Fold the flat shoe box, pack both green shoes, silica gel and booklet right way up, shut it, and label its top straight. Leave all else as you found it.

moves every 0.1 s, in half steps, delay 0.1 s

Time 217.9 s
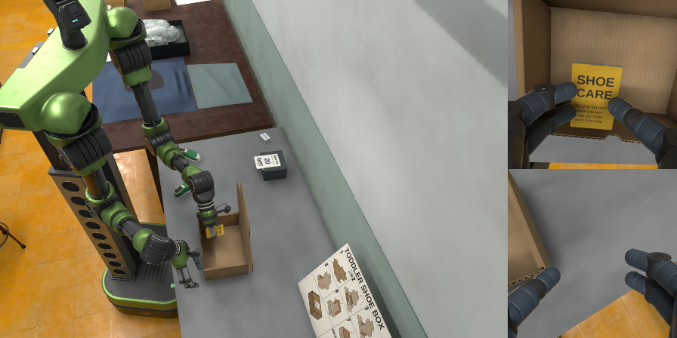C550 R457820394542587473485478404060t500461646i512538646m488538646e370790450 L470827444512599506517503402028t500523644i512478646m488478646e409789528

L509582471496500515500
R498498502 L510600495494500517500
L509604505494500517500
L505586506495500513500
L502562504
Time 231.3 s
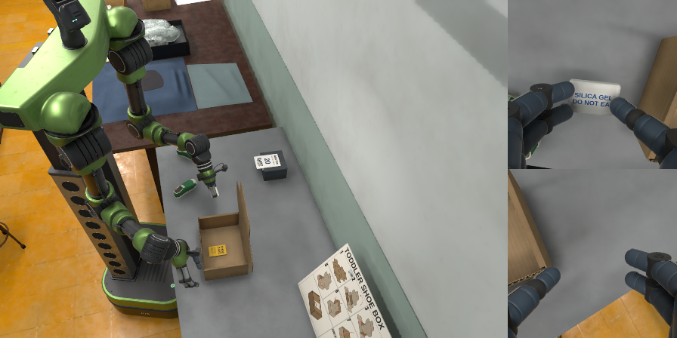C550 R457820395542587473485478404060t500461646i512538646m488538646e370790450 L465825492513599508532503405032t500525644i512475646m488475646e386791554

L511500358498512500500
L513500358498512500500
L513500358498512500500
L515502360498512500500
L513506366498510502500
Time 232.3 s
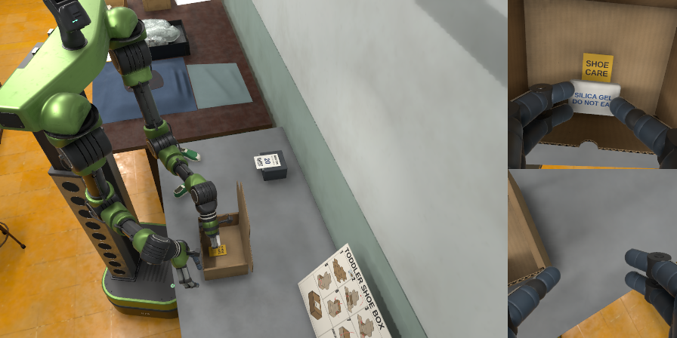C550 R457820394542587473485478404060t500461646i512538646m488538646e370790450 L470832438509599505517504402032t500525644i512475646m488475646e412787522

L507588505496500515500
L502564504
L500536504
L498518502498500500500
Lt500497499i500503499m500502499
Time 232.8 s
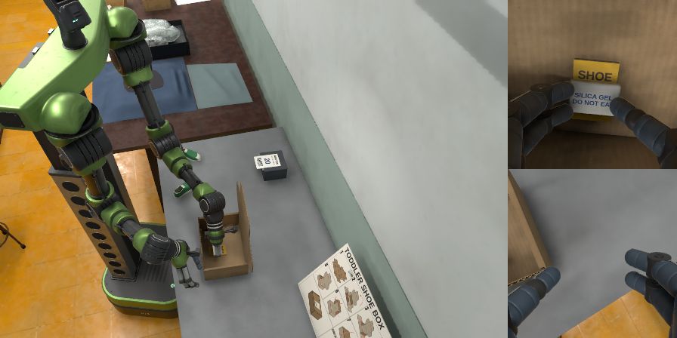C550 R457820395542587473485478404060t500461646i512538646m488538646e370790450 L472850438500600503517503401032t500525644i512475646m488475646e415786521

Lt500503500i500498499m500497500
Lt500507501i500494500m500494501
Lt500508501i500493500m500493501
Lt500506501i500494501
Lm500498500
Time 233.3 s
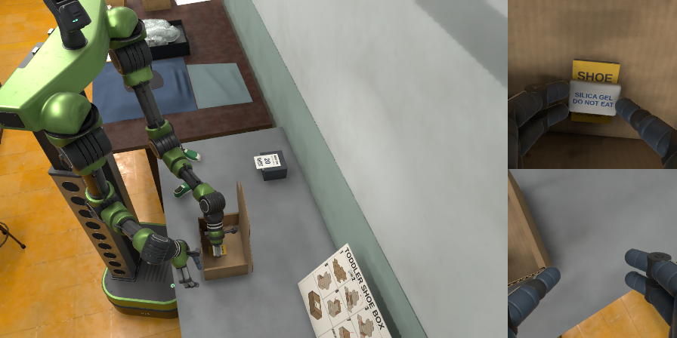C550 R457820395542587473485478404060t500461646i512538646m488538646e370790450 L472850438499600503517503401044t500531645i512470646m488470647e415786521

Li500499500
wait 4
L498498504
hold
hold
L498498504
hold
hold
hold
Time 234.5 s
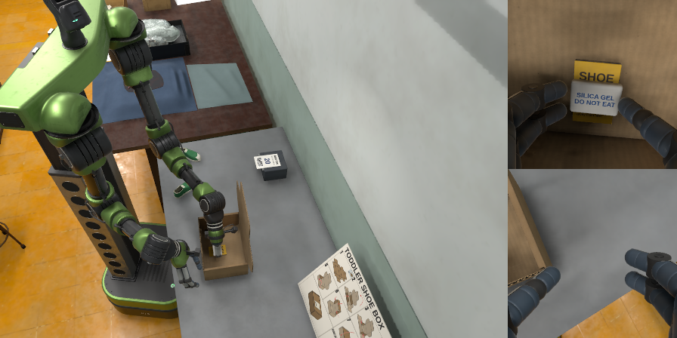C550 R457820395542587473485478404060t500461646i512538646m488538646e370790450 L471850438499600502517503401047t500533645i512469646m488469647e415786521

L498480502
L498456502500500498500
L494422501501500492500
L490398501502500484500t500503500i500497500m500497500
L485390512504502477500
L483400532506508477500t500502500
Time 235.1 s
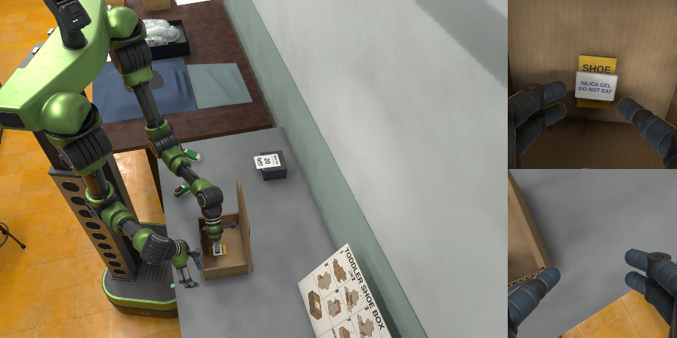C550 R457820395542587473485478404060t500461646i512538646m488538646e370790450 L471839438504600503517502401048t500533645i512468646m488468647e413787522

L484430570506516479500
L483460604504524483500
L482484631504530485500
L481494641505534487500
L482498645507534487500
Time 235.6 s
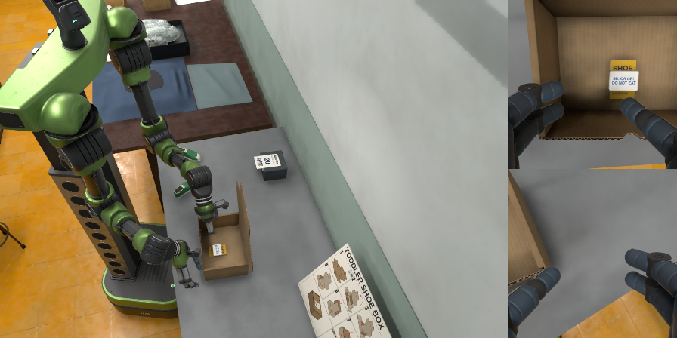C550 R457820394542587474485478404060t500461646i512538646m488538646e370790450 L468825453519598504505503400052t500535645i512466646m488466647e405791534

L482498645507534487500
L483498643505534487500
L487498640505534487500
L501500635505532487500
L516502629505530487500
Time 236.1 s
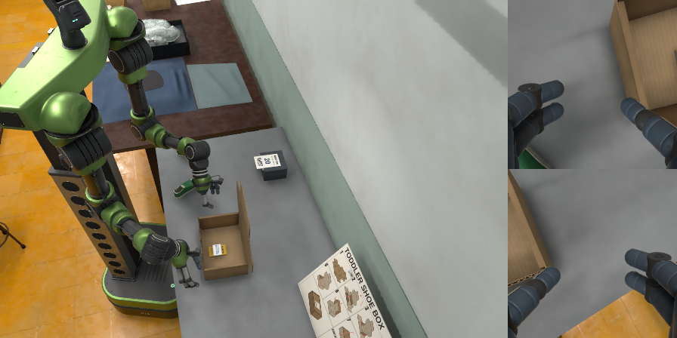C550 R457820395542587473485478404060t500461646i512538646m488538646e370790450 L465825484529596501480507402052t500535645i512466646m488466647e387792553

L537506621505526489500
L559508612505524491500
L578510606505520491500
L594512600505518491500
L603514597505518491500
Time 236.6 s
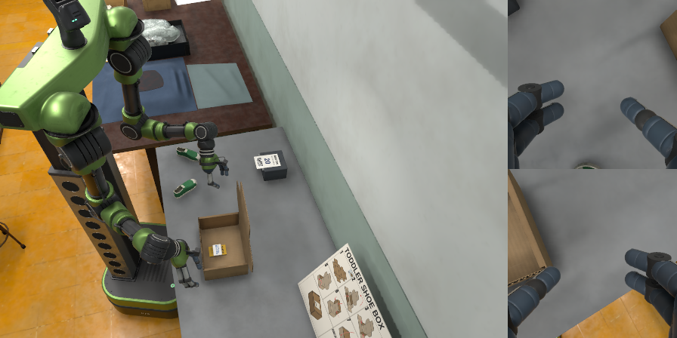C550 R457820395543587473485478404060t500461646i512538646m488538646e370790450 L474826509536593496462511408052t500535645i512466646m488466647e380791551

L607514597505518493500
L609512597503518494500
L603510591503516494500
L572506567
hold
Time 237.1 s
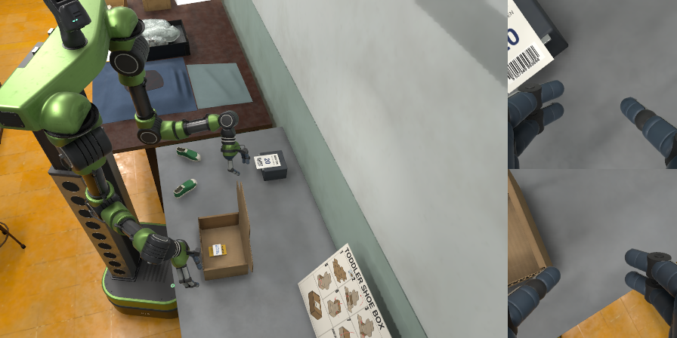C550 R457820395542587473485478404060t500461646i512538646m488538646e370790450 L497829529540591493450515415052t500535645i512466646m488466647e398792547

L509500511
hold
hold
hold
hold
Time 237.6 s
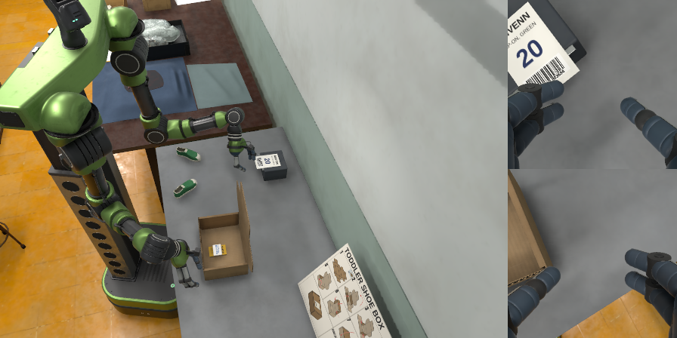C550 R457820395543587473485478404060t500461646i512538646m488538646e370790450 L501829533541591493449516416052t500535645i512466646m488466647e403792547

hold
L500500500
hold
hold
hold
B497500503
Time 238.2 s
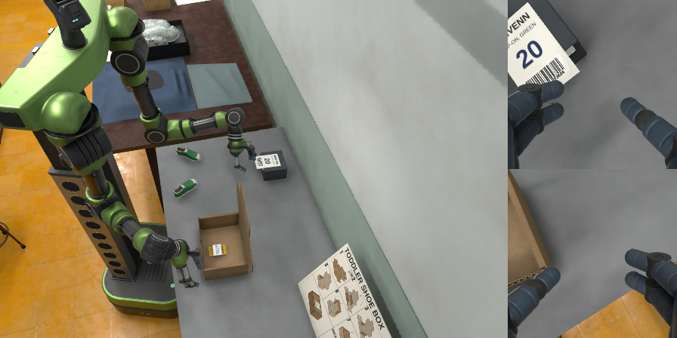C550 R457820395542587473485478404060t500461646i512538646m488538646e370790450 L501829533541591493449517416052t500535645i512466646m488466647e403792547

B487499513
B473498526
B460496539
B450495549
L490494499 B443495557
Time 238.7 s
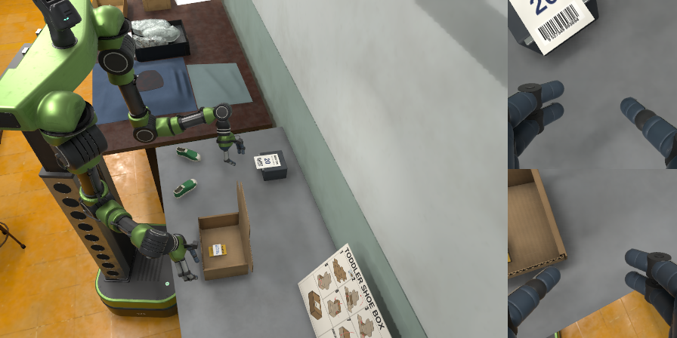C550 R453820403544587477494478403060t500461646i512538646m488538646e363790451 L485830545541591497457516411052t500535645i512466646m488466647e388792549

B439494560
B440494559
B445494555
B453495548
B463496538
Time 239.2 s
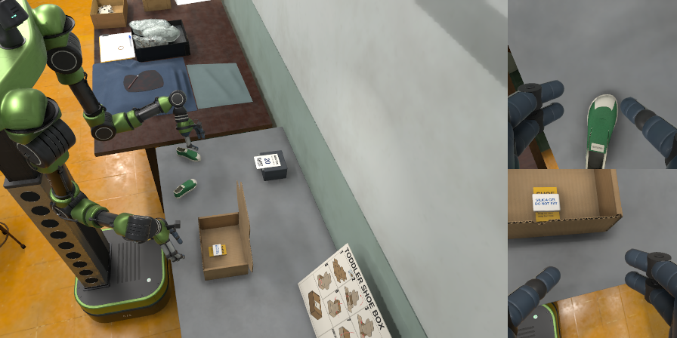C550 R438819421549586487515478404060t500461646i512538646m488538646e341790448 L439829567542591506477516404052t500535645i512466646m488466647e345792550

B475498525
B489500511
hold
hold
hold
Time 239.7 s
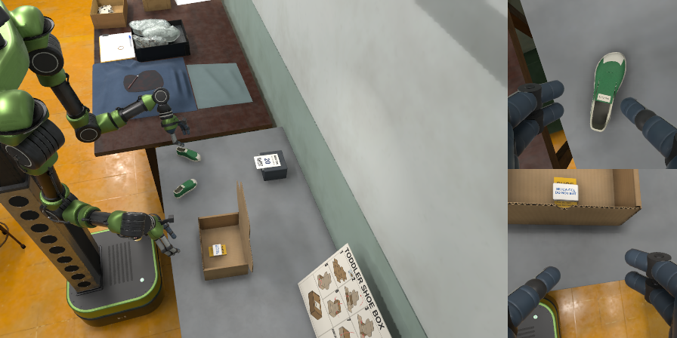C550 R434820425549586490521478405060t500461646i512538646m488538646e333790446 L425829571541591508483517403052t500535645i512466646m488466647e329792548

hold
R492496497500500500500
hold
hold
hold
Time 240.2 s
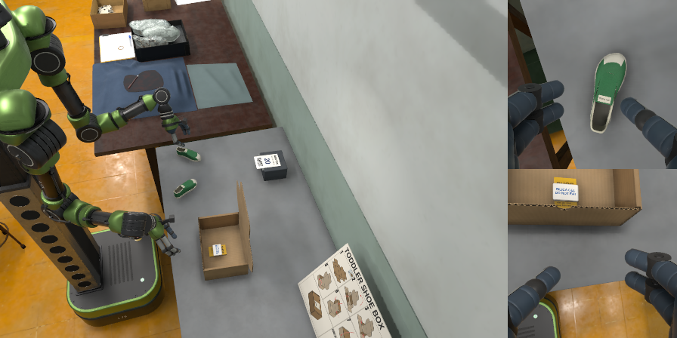C550 R434819425549587490521478405060t500461646i512538646m488538646e333790446 L425829571541591508483517403052t500535645i512466646m488466647e329792548

R499504542500492502500t500503500i500497500m500497500 L500500500
R493508585500484502500t500505499
R489512618500478504500t500515497i500489499m500489499
R486512628500476504500t500504499i500497500m500497500
R488512630502474504500t500498500i500500501m500500501
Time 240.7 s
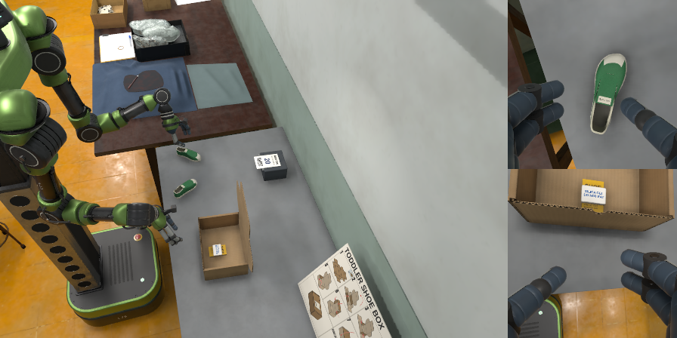C550 R433821439548588494529478407045t500470644i512532646m488532646e330790444 L426829571541591508483517403052t500535645i512466646m488466647e329792548

R490514630502474504500t500494502i500503501m500503501
R490514630502474504500t500496501i500502500m500502500
R490514630502476504500
R490514630502476504500
R490512630503474506500
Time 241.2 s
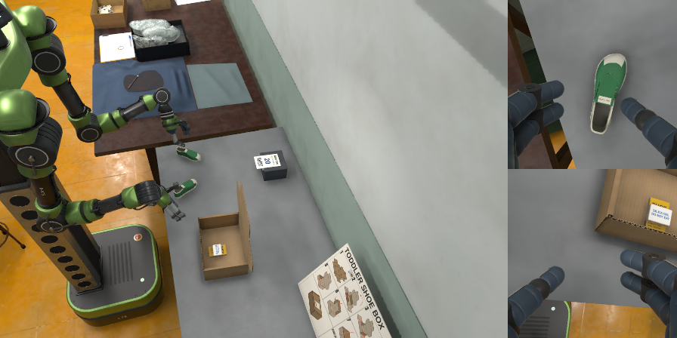C550 R432824467546589503546479414052t500465645i512534647m488534647e331790436 L426829571541591508483517403052t500535645i512466646m488466647e329792548

R490514630503474506500
R490512630503474506500
R490514630502474504500
R490512630502474504500
R490512630502476504500
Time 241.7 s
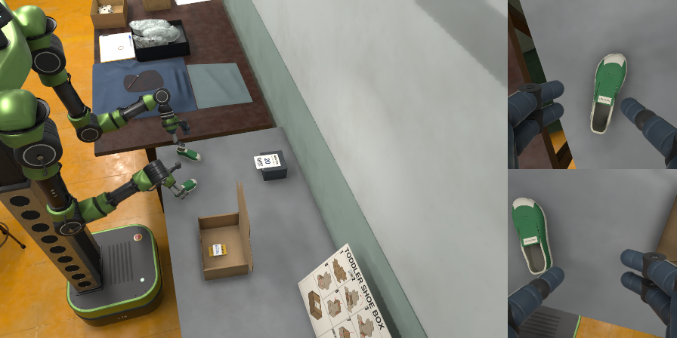C550 R430827495541591511562481424052t500465645i512534647m488534647e342792434 L426829571541591508483517403052t500535645i512466646m488466647e329792548

R491512624503476506500
R493508587
R497504547
R498500514
R498498502502498500500
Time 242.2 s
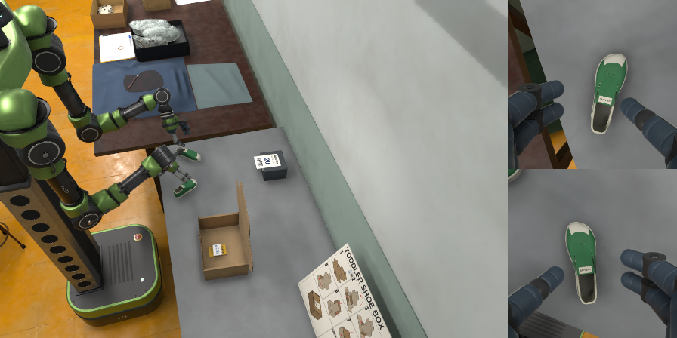C550 R429830515537591516571483432052t500465645i512534647m488534647e354792441 L426829571541591508483516403052t500535645i512466646m488466647e329792548

hold
hold
R498534498489502509500 L500522496503506510500
R498566498478504519500 L501544492506512521500
R498582498476504521500 L503562488507514527500
